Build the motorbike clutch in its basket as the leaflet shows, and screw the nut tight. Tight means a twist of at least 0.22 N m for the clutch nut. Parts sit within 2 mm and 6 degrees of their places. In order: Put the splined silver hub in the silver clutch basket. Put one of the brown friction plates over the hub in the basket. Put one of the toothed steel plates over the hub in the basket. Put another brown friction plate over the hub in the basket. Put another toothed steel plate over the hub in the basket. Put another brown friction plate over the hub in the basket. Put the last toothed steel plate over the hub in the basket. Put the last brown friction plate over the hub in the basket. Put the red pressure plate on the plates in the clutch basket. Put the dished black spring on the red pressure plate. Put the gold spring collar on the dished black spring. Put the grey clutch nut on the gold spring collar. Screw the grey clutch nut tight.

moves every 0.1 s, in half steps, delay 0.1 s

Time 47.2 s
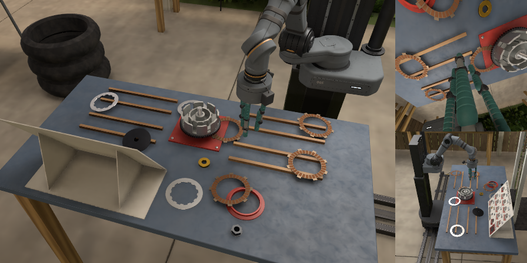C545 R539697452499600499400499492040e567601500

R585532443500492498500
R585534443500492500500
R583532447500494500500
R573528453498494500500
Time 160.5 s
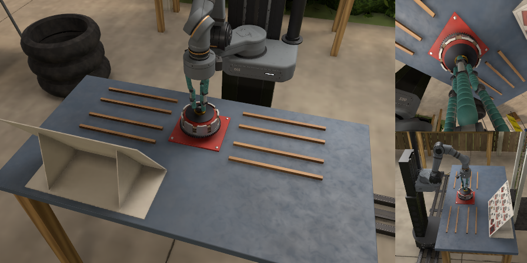C545 R497692480500600501452501412026e510592531

R502502500500602498500e500500498
R502502500500602498500
R502502500498602498500
R502502500498602500500
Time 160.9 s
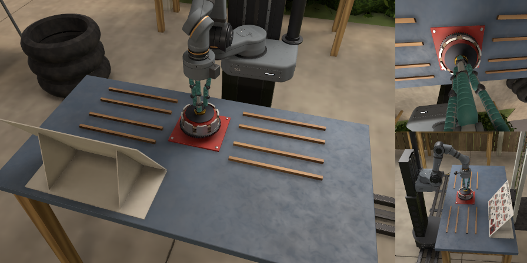C545 R497693480501600501405501470026e511592530

R502502498500600500500
R502502498500600498500
R502502498498602498500
R502502498498602498500
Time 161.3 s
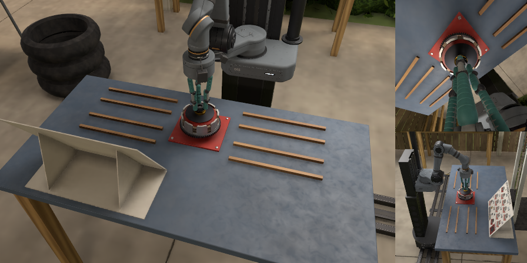C545 R497693480501600500411501545026e513591530

R502502498500600498500
R502502498500600498500
R500502498498600500500
R500502498500600500500e510500496
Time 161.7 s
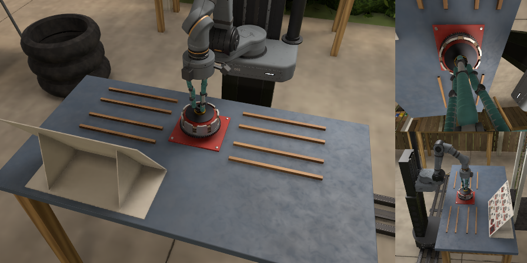C545 R497693480501600499477501597026e517591529

R500502498500600498500
R500502498498602500500
R500502498498602500500
R500502498500600500500
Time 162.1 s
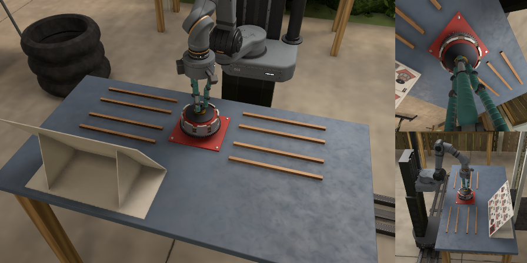C545 R497693480500600499542501591026e519591528

R500502498500602500500
R500502498498602500500
R500502498498600500500
R500502498500600500500
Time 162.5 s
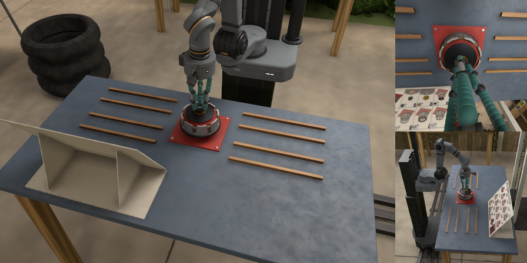C545 R497693480499600499593501536026e523591526

R500502498500594500500e508500488
R500502500500558500500
hold
hold
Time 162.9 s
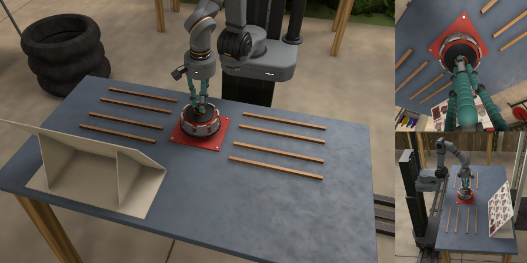C545 R497693480499600500596501474026e526591524

hold
R500502500500500500515
R500502500500500500510
hold
